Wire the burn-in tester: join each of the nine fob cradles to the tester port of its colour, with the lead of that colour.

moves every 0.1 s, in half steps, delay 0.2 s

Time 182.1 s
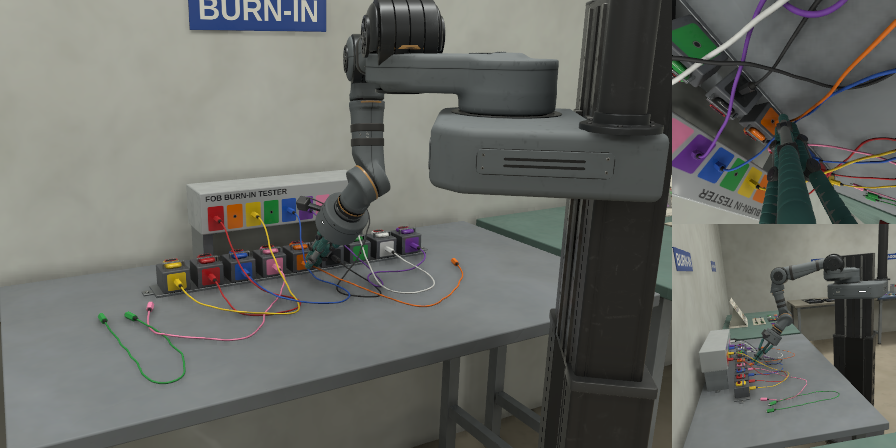C515 R490619607461575554544566439009e517505570

R500500500
R501500496
R503504495
R504508497
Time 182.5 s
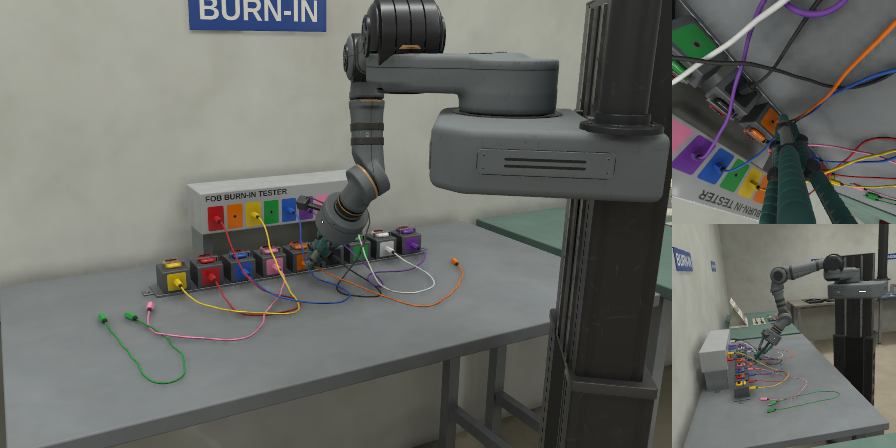C515 R490619608461575554544566439009e517505570

R502506502
R499502504
R497500507
R497498509
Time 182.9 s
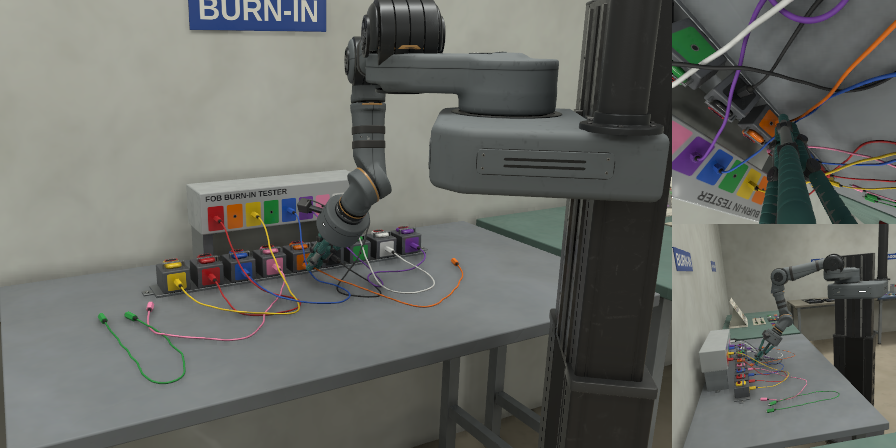C515 R490620607461575554543567439009e518506570

R497498509
hold
hold
R500500500
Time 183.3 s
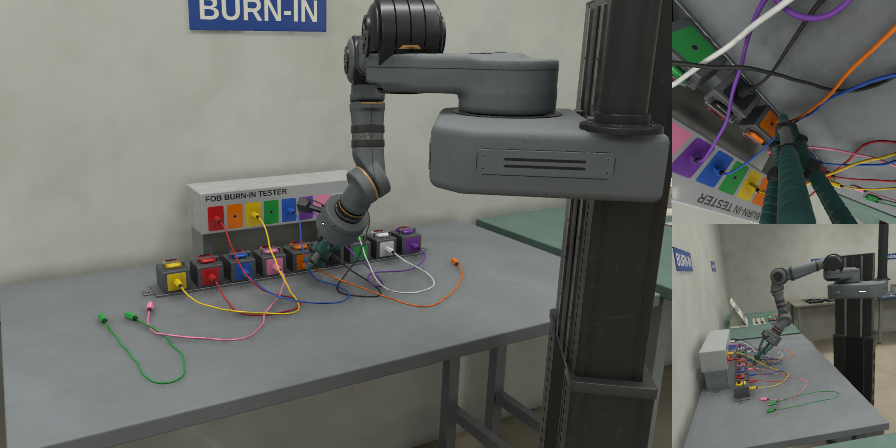C515 R490620608461575553544566439009e517506571

R501498496
R501494492
R497490494
R496492499498500500500
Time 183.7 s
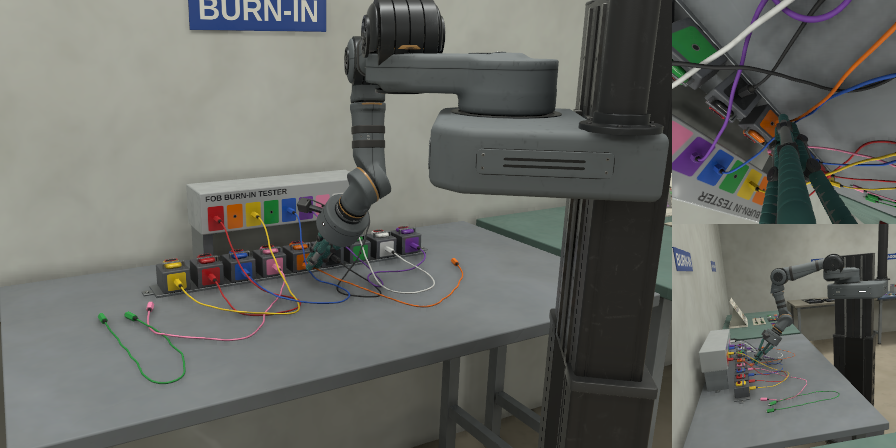C515 R490620607461575554544567439009e518506570

R497496505
R497500509500500500500
R498500511
hold
